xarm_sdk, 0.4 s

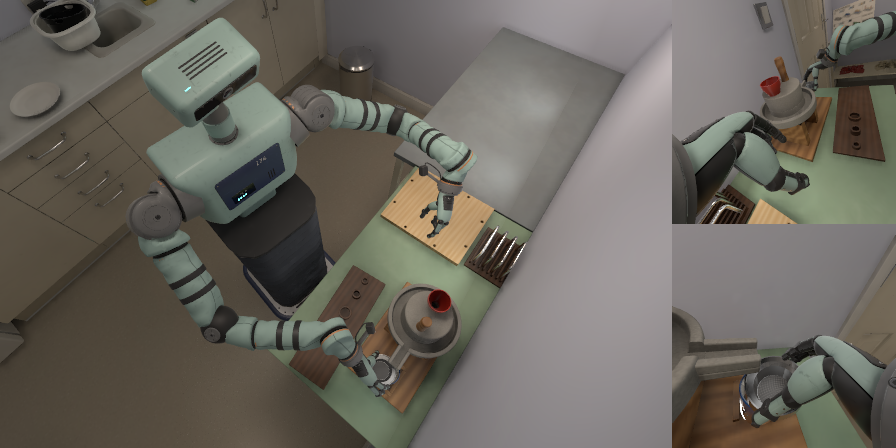R 631 -52 897, 26 46 -85, 87 -49 0, 75, tips 13 -6 105, 18 81 105, 3 82 105. L 446 305 1021, -21 -35 -91, -86 51 0, 34, tips 13 -7 104, 13 -71 105, 6 -36 62. Base. Camera 596 -139 1876, -35 27 -90, 67 74 -4
right.set_servo_cartesian([631.0, -51.9, 897.1, 179.9, -31.8, 60.6])
right.set_gripper_position(789)
right.move_thumb(12.5, -5.8, 104.7)
right.move_index(17.6, 81.0, 105.5)
right.move_middle(3.1, 82.3, 105.1)
left.set_servo_cartesian([445.8, 305.0, 1021.3, -179.9, -23.9, -120.6])
left.set_gripper_position(356)
left.move_thumb(12.8, -7.4, 104.2)
left.move_index(12.6, -71.2, 105.4)
left.move_middle(5.7, -36.2, 61.9)
base.move(0.0, 0.0, 0.0)

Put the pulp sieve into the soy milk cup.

right.set_servo_cartesian([645.2, -37.3, 895.4, 179.6, -32.0, 60.7])
right.set_gripper_position(632)
right.move_thumb(12.6, 2.4, 106.6)
right.move_index(17.1, 74.9, 106.3)
right.move_middle(3.4, 78.5, 105.2)
left.set_servo_cartesian([445.7, 304.9, 1021.4, -179.9, -24.0, -120.6])
left.set_gripper_position(358)
left.move_thumb(12.8, -7.3, 104.2)
left.move_index(12.6, -71.4, 105.4)
left.move_middle(5.7, -36.2, 62.0)
